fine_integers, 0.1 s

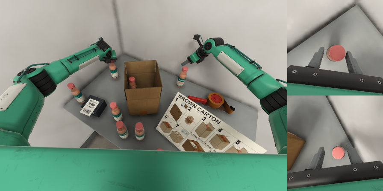R 781 -265 239, 39 35 -85, 67 -74 0, 55. L 846 271 182, 51 10 -85, 22 -98 2, 55. Base. Head 2 55. Camera 129 2 784, 56 2 -83, 3 -100 0
78128,-26532,23850,-26579,-10325,-7525,5463,84565,27114,18183,-29648,-3302,-8337,5489,0,0,0,289,9668

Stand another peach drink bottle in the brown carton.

78126,-26533,23855,-26578,-10323,-7522,5463,84537,27087,18168,-29649,-3299,-8337,1489,2,6,0,310,9663
